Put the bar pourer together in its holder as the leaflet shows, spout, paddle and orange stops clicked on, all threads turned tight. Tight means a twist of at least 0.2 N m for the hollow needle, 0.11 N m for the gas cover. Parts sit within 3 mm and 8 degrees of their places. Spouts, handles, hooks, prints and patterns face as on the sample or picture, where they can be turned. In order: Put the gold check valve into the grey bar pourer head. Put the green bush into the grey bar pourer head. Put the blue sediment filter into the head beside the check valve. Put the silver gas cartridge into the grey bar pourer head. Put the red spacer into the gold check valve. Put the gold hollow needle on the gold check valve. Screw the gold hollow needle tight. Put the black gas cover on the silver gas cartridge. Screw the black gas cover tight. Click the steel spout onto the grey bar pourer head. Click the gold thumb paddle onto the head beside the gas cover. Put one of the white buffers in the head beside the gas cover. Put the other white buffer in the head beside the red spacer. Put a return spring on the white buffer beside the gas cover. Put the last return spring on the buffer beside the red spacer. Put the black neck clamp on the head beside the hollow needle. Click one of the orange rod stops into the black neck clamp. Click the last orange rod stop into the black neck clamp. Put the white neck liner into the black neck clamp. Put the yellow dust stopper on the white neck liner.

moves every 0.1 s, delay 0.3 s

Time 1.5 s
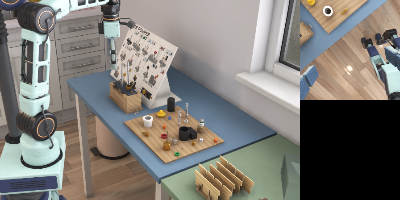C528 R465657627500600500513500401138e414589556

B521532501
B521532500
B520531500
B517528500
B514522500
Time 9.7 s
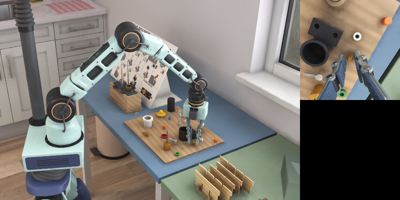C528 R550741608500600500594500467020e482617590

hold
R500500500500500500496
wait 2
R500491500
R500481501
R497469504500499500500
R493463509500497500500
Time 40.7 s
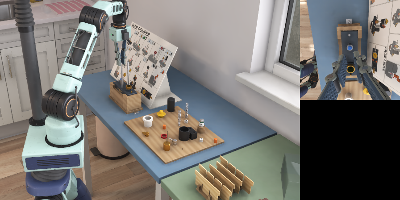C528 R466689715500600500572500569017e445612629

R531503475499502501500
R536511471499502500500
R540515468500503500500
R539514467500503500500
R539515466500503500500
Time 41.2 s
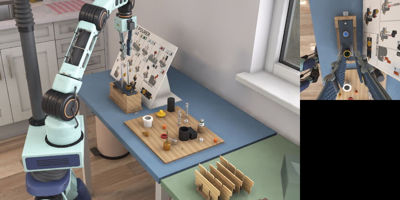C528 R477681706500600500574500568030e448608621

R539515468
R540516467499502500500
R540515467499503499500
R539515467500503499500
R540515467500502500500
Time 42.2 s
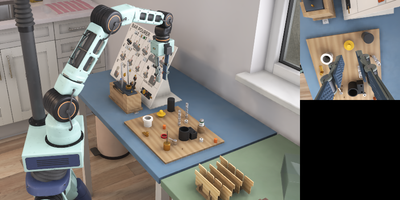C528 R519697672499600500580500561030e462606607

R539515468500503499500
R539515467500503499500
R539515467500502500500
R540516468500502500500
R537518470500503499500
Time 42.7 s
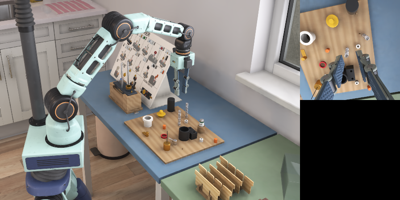C528 R542706652500600500583500556030e475613601

R527522477
R518524484e512514500
R510522492
R503516499
R500508500
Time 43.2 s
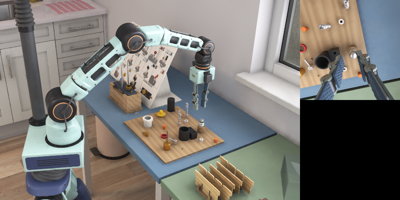C528 R560715637499600500585500553030e484622598

R500503500
hold
hold
R499506500500501500500
R499514499
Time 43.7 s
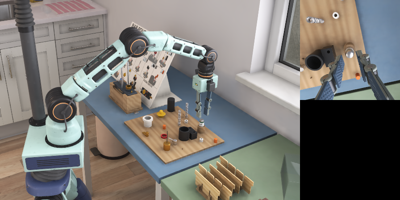C528 R562722635500600500585500553030e487625598

R499520499
R500521500
R500518500
R500513500
hold
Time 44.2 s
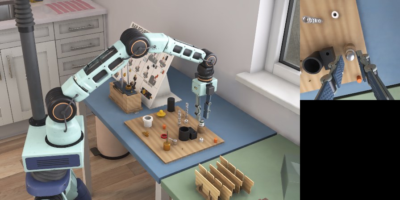C528 R562728635500600500585500552030e488626599

R500501500
R500500500500500500485
hold
hold
hold
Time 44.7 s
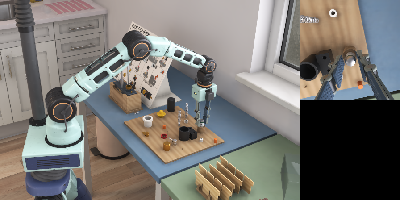C528 R562733635500600500585500552030e489628599

hold
R500500500500500500494
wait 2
R500492500
R500482500
R500470500
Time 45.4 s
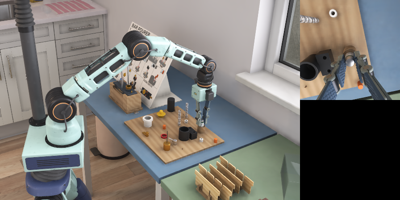C528 R562733635500600500585500552020e489628599

R498463501
R493461505
R487465509
R478473516
R470483522
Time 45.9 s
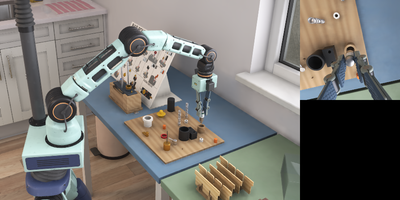C528 R561718636500600500585500552020e485622598

R464489528
R460492530
R459493530
R459493530
R459493530
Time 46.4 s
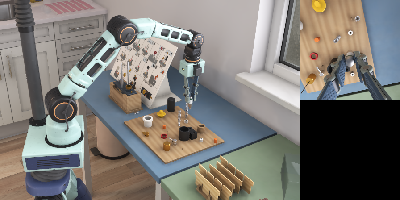C528 R546708647501600500585499552020e476614600

R459493530
R459492531
R459492531
R458493531
R459493530
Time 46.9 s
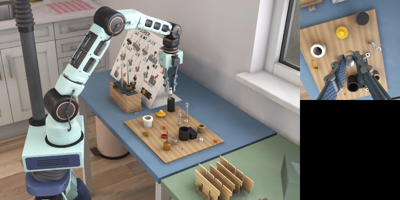C528 R524704663501600500585499552020e464607604

R459492530
R459493530500499501500
R459493530
R460493530
R461494529
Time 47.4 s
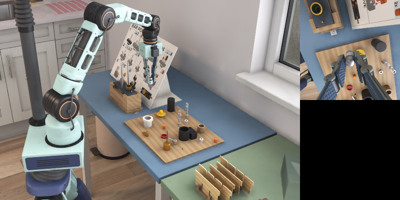C528 R501700680501600500585500552020e455604609

R463497527e487502515
R470504522
R479511516
R490515508
R497514502
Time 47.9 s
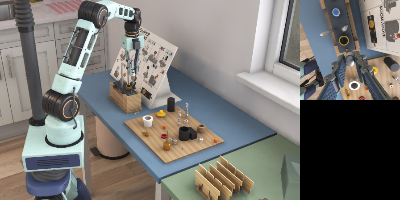C528 R480697695500600500585500553020e448604616

R499508500
hold
hold
hold
R501501500
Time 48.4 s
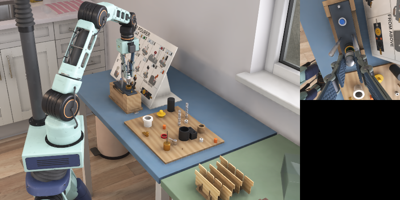C528 R476703698500600500585500553020e447606619

R501503500
R501505500
R500505500
R500505500
R500505500
R500505500
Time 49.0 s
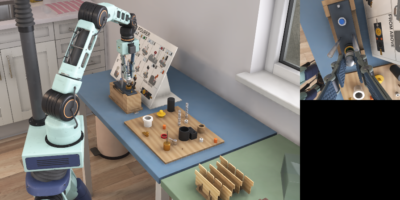C528 R476705698500600500585500553020e447606620

R500505500
R500504500
R500504500
R500505500
R500505500
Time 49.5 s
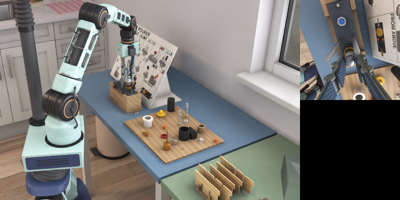C528 R476708698500600500585500553020e448607620

R500505500
R500505500
R500504500
R500502500
hold
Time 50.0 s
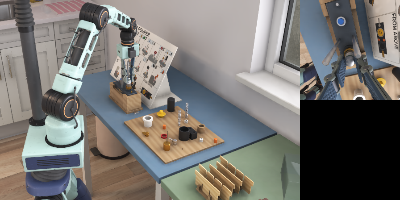C528 R476710698500600500585500553020e448607621

hold
R500500500500500500510
R500500500500500500506
hold
hold
hold
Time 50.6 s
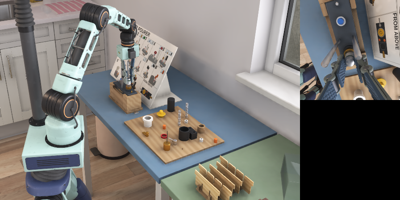C528 R476711698500600500585500553026e448607621

hold
hold
hold
hold
R500492500
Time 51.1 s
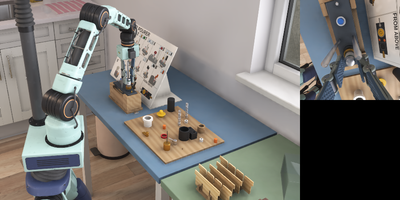C528 R476711698500600500585500553026e448607621

R500482499
R501472497
R503468495
R507475488
R512487480499500500512
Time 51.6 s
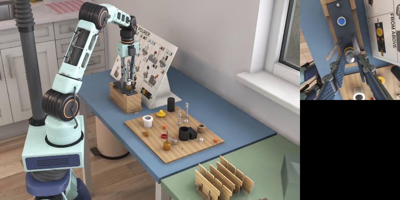C528 R476704698500600500585500553026e447606619

R517502470
R520512464
R523518460
R524519458
R525520457
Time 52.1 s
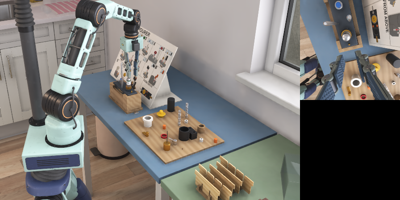C528 R482699687500600500585500553026e447602612

R525520457
R525520457
R524519458
R524519458
R525520457
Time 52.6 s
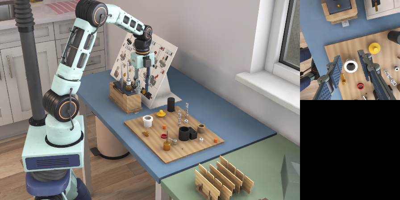C528 R496709664500600500585500553038e449598602

R524520458
R525520457
R524520459
R522522460
R517525470e515507498
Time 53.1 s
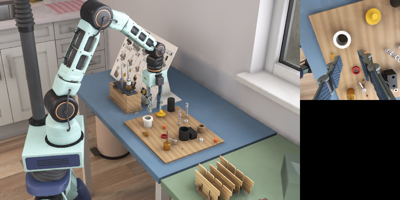C528 R509720641499600500585501553038e454598595

R511527481
R505523491
R502516497
R501508500500501499500
hold
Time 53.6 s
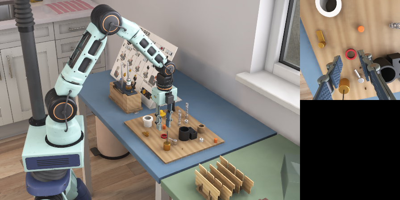C528 R518734624499600500585501553038e463602592

hold
R500499500
R500501500
R500506500
R500512500
R500514501
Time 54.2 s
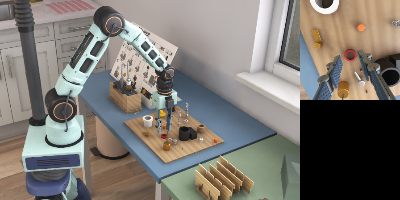C528 R518737624500600500585500552038e465603593

R499512500
R500507500
R500503500
hold
R500500500500500500486
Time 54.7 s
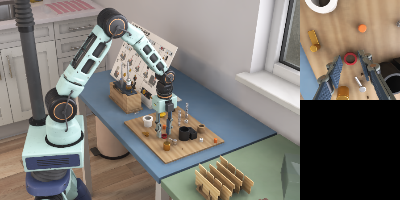C528 R518742624500600500585500552038e468606595

hold
hold
hold
hold
hold
